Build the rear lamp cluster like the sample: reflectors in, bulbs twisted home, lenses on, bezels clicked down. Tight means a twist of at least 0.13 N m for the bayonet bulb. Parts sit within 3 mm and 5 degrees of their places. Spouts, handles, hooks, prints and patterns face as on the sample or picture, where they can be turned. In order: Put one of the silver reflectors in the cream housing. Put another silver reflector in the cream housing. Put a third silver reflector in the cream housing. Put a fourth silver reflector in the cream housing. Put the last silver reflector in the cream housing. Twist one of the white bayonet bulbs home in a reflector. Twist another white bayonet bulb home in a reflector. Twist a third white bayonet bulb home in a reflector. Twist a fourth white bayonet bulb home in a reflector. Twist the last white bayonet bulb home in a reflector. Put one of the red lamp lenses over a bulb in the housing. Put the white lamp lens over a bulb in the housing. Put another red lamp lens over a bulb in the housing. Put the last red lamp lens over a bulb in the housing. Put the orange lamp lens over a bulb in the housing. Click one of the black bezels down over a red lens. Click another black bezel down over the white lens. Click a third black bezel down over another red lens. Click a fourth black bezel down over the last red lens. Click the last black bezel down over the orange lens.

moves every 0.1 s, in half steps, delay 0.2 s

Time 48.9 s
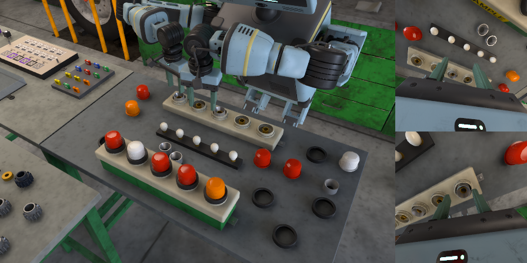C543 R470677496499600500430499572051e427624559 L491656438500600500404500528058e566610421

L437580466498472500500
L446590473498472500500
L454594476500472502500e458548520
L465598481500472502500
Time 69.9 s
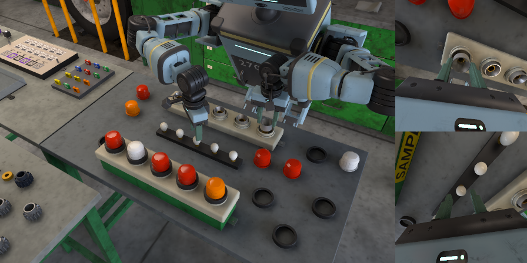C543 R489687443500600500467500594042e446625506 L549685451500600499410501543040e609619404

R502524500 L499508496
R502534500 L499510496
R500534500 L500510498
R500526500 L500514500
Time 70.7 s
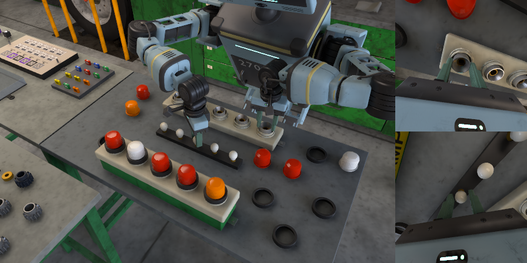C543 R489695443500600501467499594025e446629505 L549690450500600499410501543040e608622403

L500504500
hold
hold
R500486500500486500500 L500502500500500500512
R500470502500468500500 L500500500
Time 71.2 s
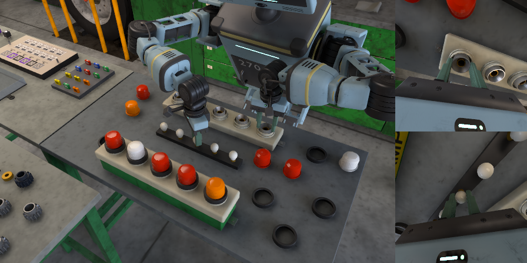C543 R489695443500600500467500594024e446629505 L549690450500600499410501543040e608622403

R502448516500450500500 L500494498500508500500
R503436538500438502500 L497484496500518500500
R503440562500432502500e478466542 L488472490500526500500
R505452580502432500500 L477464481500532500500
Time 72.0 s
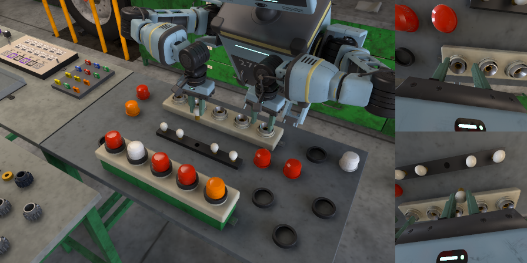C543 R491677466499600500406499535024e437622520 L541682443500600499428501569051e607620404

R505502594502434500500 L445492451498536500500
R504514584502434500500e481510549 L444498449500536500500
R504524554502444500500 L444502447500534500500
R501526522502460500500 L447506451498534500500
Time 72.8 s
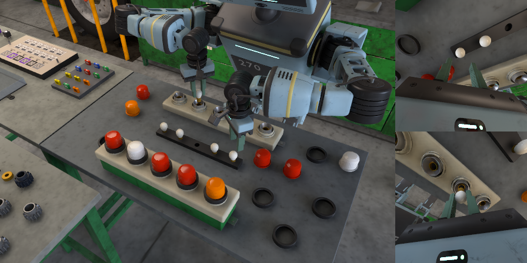C543 R492681489500600500406500466024e430626534 L519683423501600499474501597042e594625404

L500510500498512500500
hold
L500500500
hold
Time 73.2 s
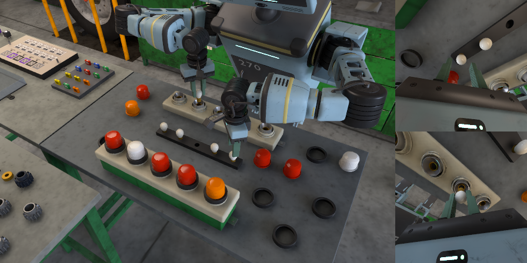C543 R492681489500600500406500467024e430626534 L518686422500600499484501599042e593627404

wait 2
R500508500 L500512502e500500500
R500514500 L502524502e498502500
R500516500 L502532500
R500514500 L500534500
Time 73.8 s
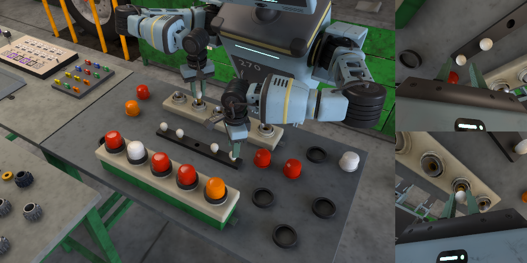C543 R492682489500600501406500467024e430627534 L519689422501600499483501599042e593627404

R500512500 L500526500
R500510500 L500514500500500500478
R500512500 L500506500
R500516500
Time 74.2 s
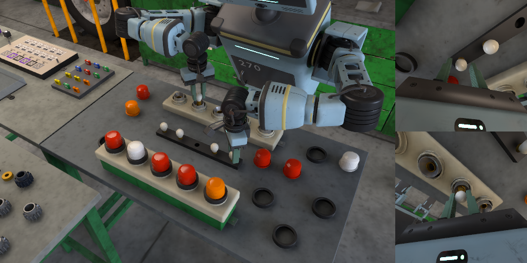C543 R492685489500600500406500467024e430629534 L519694422501600499483501599038e593630404

R500520500
R500518500500504498500
R500508500500528498500
R502508500500558500500e502494498
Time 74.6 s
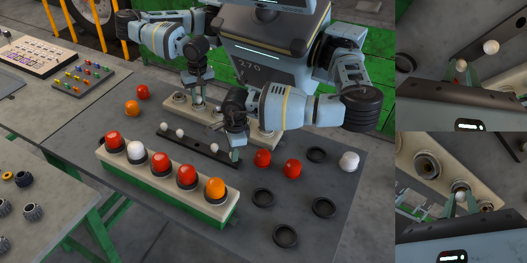C543 R491688489500600500405500468024e430631534 L519694422500600499483501599024e593630404

R502508500500586500500e500490500
R502508500500604498500e500492502
R502508500500608498500e502496500
R500508500500608498500e500498502
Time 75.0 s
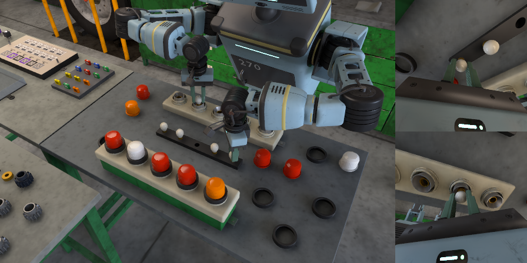C543 R491688489499600500403499526024e430628534 L519694422500600499483501599024e593630404

R500508498500602498500e500496502
R500506498500594498500e500496502
R500506498500580498500
R500506498500562498500
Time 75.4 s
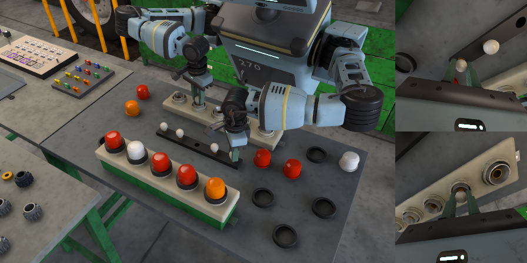C543 R491688489499600501447499585024e430627534 L519694422500600499483501599024e593630404

R500506498498542498500
R500506498498526498500
R500506498500514498500
hold
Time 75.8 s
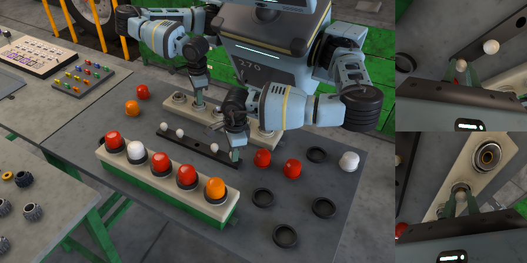C543 R491688489500600500477500597024e430627534 L519694422500600499483501599024e593630404

R500506500500504500500
Re502492500
hold
hold
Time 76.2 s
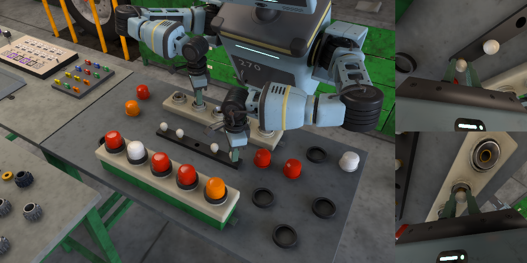C543 R491688489500600500479500598024e430626535 L519694422500600499483501599024e593630404

hold
hold
R500502498500502500512 L500486500500484500500
R500498498 L500470502500466500500
R500484500500504500500 L504448514500450502500
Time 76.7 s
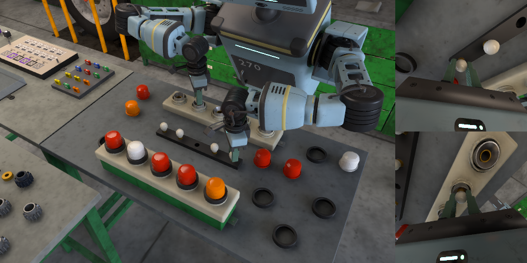C543 R491688489500600500479500598034e430626534 L519693422501600499479501598024e593630404

R500468500 L508434529502440502500
R493444495500504500500 L515436552502434500500e503454510
R482430484500506500506 L520446570502432498500e498452512
R459440465500506500500 L524458582500432498500e494452515
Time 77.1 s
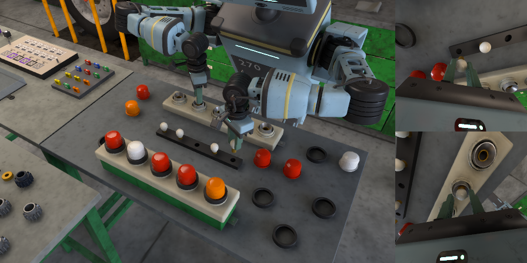C543 R491681488500600500482500598036e431622536 L520681429500600499440500580024e594622405

R436464446500504500500 L524468587502432500500
R424486436500504500500 L525480589502430500500
R422502434500506500500 L525492589502430500500
R424516436500506500500e500512488 L524510584502432500500
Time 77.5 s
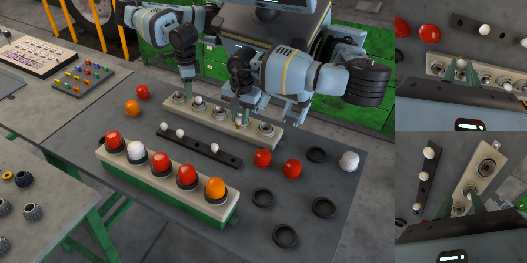C543 R479672477500600500486500599042e431621537 L525673448500600499408500540024e592612409

R427528440500506502500 L520526572502434500500e473474520
R438546446500506502500 L512532543502444500500
R452560458500504502500 L504530514500458500500
R472556476498504502500 L502520502500476500500
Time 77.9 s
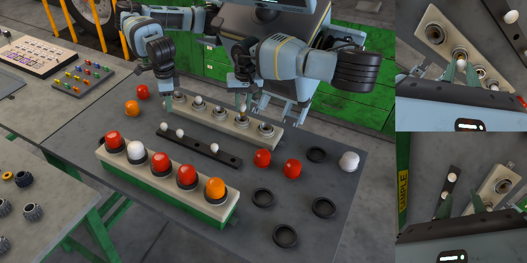C543 R463678465501600501491499600042e431625533 L529677463500600500400500494024e586607412

R491540491 L500506500
R500520500
R502506500500500500500
R502502500
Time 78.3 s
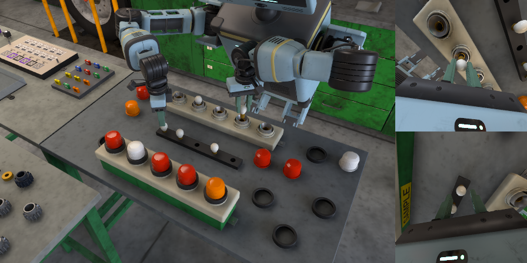C543 R460687462500600501492499600042e430629532 L529680463500600500401500483024e585608413

hold
hold
hold
R500512500 L500506500
R502524500 L500514500
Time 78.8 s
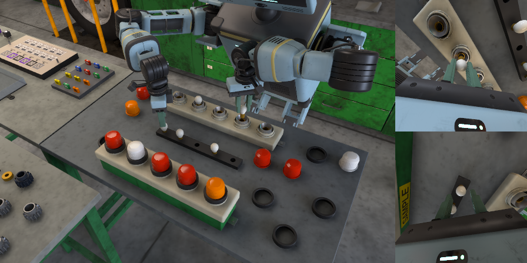C543 R460687462500600501492499600042e430629532 L529680463500600500401500483024e585608412

R502532500 L500516500
R500534498 L500514500
R500526500 L500512500
R500514500500500500477 L500510500
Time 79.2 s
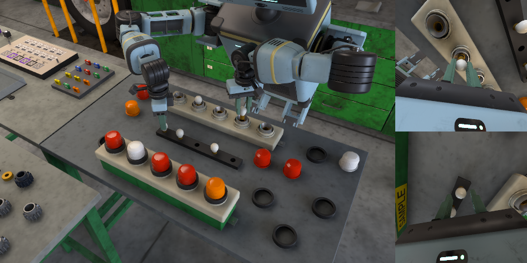C543 R460692461500600501492499600042e430632531 L529682463500600500401500483024e585609412

L500512500
R500502500 L500518500
L500520500
L500516500500506500500
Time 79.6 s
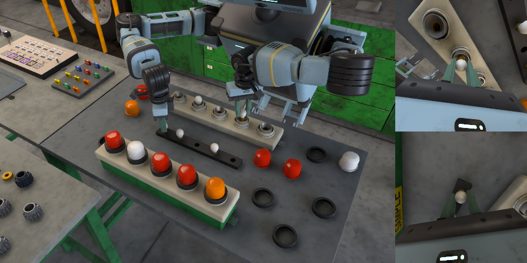C543 R460695462500600501492499600024e430633531 L529685463500600500401500483024e584611412

L500508500500530502500
L500508498500558502500e501514494
L500508498500584500500e499516494
L500508498500602500500e499522492
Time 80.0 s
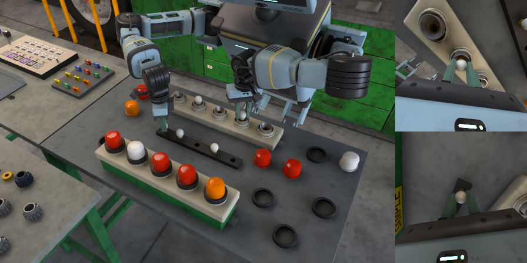C543 R460695462500600501492499600024e430633531 L529687463500600500400500498024e583612411

L500508498500608500500e501524490
L500508498500608502500e501524492
L500506498500602502500e503522492
L500506498500594500500
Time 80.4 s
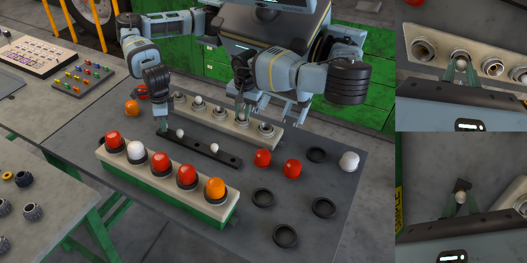C543 R460695462500600501492499600024e430633531 L529687463500600500425500567024e583617410

L500506498500580500500
L500506498500562502500
L500506498500542500500
L500506498500526500500
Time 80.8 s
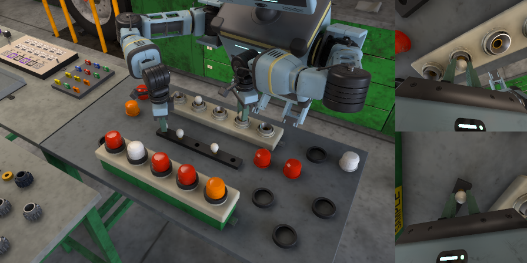C543 R460695462500600501492499600024e430633531 L529687463500600500480500598024e583620408

L500506498500516500500
hold
hold
R500488500500486500500 L502504498498502500512
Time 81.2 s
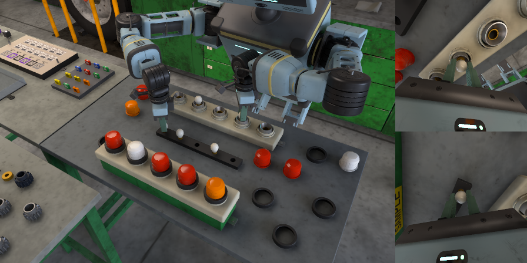C543 R460695462500600501492499600024e430633531 L529687463499600501496499600024e583621408

R500472502500468500500 L502500498
R506448511500450500500e500472512 L500486500e503482504
R510432529500438500500 L500466500
R517434552500432500500 L495442497500500500500
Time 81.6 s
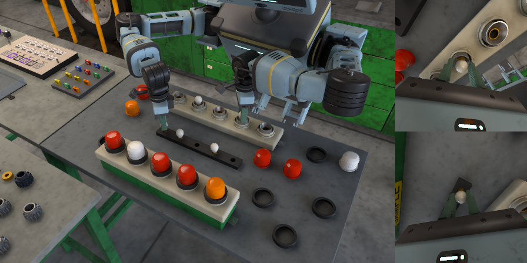C543 R460691462500600501476499597024e430631532 L529687462499600500496500600036e584620408

R522446570500432500500 L490428487500498498506
R525458579500432500500 L469436464
R528468587502432500500e490490562 L450458442500498500500
R529480589502434500500e493494564 L440486430
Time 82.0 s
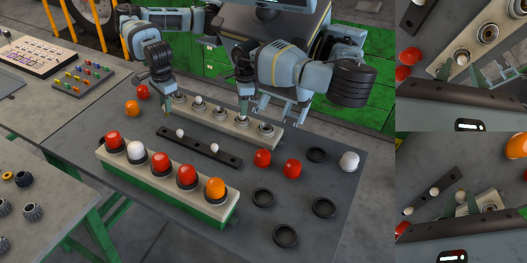C543 R464678474500600500432500573024e428627543 L527674460500600500496500600042e586614410

R529492589502434500500e493504564 L437506426500498500500
R526510581502432500500e492514560 L437522426498498500500
R522528570502434500500e495520549 L439534428498498500500
R514534540500446500500e496522531 L447550437498498500500
